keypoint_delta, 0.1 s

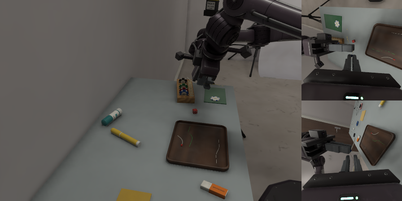R 189 314 762, -1 25 -97, -27 93 24, 12. L 161 297 747, -9 85 51, -16 50 -85, 4. Camera 462, 0 44 90, 100 0 0

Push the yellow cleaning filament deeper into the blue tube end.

R500505496498475498498477492 L498487506500511473502512484
